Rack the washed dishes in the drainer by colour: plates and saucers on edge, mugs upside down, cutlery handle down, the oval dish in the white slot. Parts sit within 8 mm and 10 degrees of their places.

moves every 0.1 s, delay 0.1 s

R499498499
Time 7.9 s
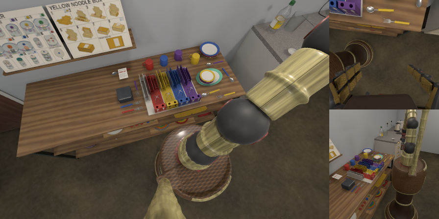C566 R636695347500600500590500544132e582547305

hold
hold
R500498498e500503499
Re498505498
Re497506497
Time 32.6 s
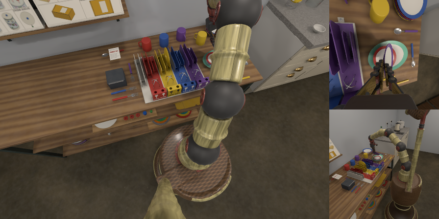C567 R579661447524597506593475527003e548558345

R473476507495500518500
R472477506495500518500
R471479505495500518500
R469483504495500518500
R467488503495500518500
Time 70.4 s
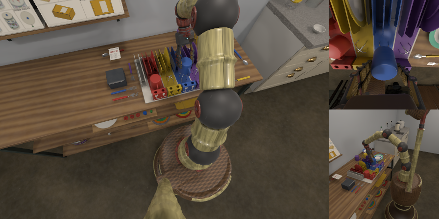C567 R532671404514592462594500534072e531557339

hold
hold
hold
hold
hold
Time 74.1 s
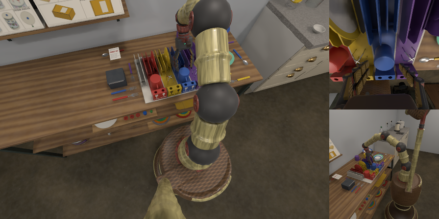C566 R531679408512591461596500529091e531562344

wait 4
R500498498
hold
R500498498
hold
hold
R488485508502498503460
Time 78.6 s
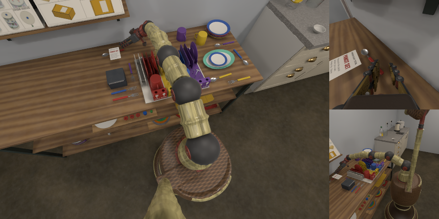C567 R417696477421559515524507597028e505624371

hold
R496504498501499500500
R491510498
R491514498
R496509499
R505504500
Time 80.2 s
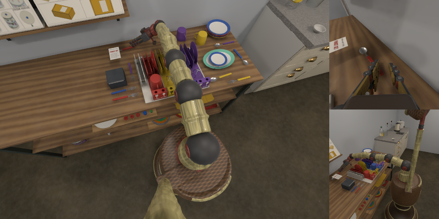C567 R438701488420558515523507597028e516638378

R536500504499499495500
R535500500498499491500e510512505
R534500495498499488500e507500502
R534500489497500486500e505477502
R534500487497500486500
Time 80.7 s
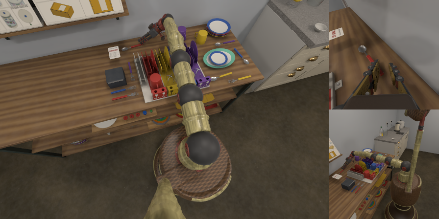C567 R455700492428569512522507597028e522637380

R532500485497499486500
R532501483497499486500
R532501484496499486500
R531501485496499486500
R531501486497499486500
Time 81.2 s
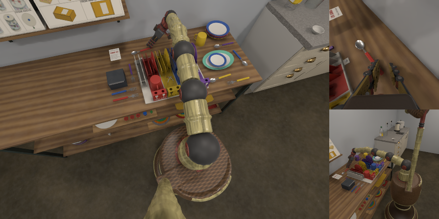C567 R470704487444583507523507597028e523624380

R531501485497499487500
R532501485498499490500
R532500487498500493500
R521495491
R508489495
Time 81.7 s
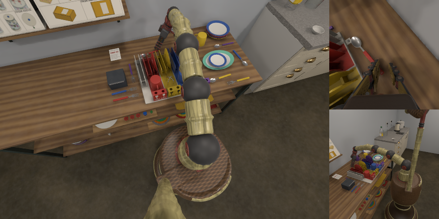C567 R487704481461592503523507597028e526613378

R500482498
R499477498
R499483498
hold
hold
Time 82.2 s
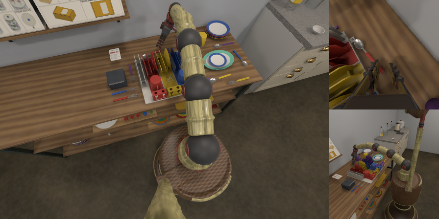C567 R489698480462592503523507597028e526607376

hold
hold
hold
R500497497
R499496497
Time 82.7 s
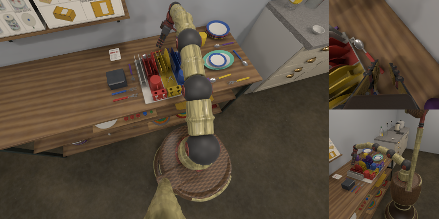C567 R488698480462592503523507597028e526608376

R499496497
hold
hold
R500494498e499514502
R499475498
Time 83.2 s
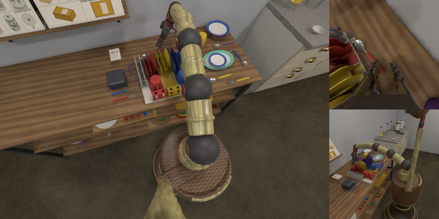C567 R488697480462592502523507597028e526607376

R499454497
R499438498
R500439497
R500442498
R499446498
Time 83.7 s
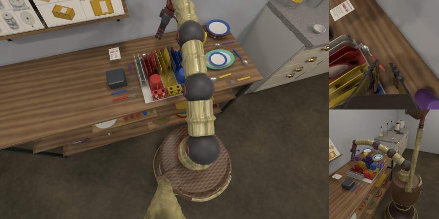C567 R488671480462592503523506597028e527596373

R499465497
R499485496500499500500
R500499496
hold
hold
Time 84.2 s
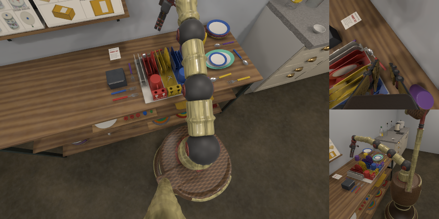C567 R488660480462592502523507597028e527596373

hold
hold
R500499497
hold
hold
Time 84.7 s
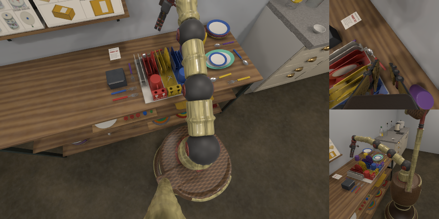C567 R488660480462592502523507597028e527596373

hold
hold
B500505497
B500513491
B501523483
B502532476
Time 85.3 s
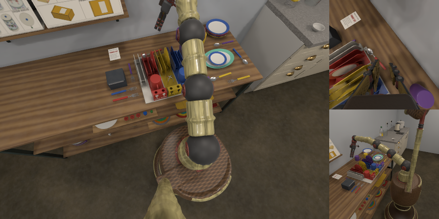C567 R488661480462592502523507597028e526596373

B502541470
R499499496 B503548465
B504555459
B504562455
B504567451
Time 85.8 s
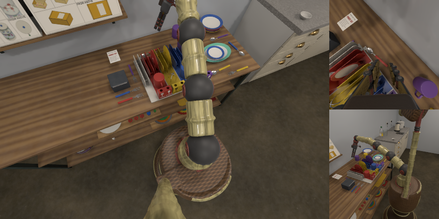C567 R488660480462592502523507597028e526595373

B505571448
B506573446
B506575446
B505574446
B505573447
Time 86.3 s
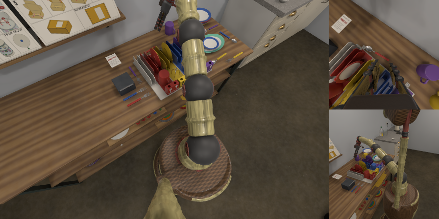C567 R488660480462592502523507597028e528596375

B505570449
B505566452
R500499498 B504561455
B504554460
B503547465
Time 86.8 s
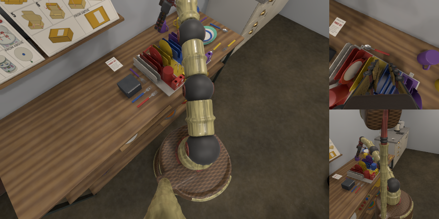C567 R489660480462592502523507597028e527596374

B502539472
B501530478
B501520485
B500511492
hold
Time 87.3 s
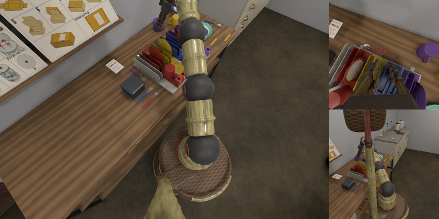C567 R489660480462592503523507597028e527596373

hold
hold
hold
hold
R490500490500507499500
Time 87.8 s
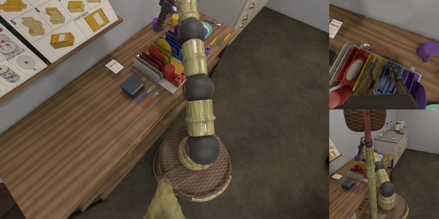C567 R488660480462592502523507597028e527596373

R480502484499515499500
R473504481498519499500
R472509485498520499500
R472514491497521500500
R472514494496521501500
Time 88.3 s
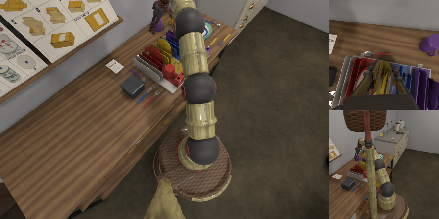C567 R478664474465593510548509587028e522582366

R474513496495520501500
R476511496495520501500
R477511496495520501500
R478510496495519500500
R480510497494519500500
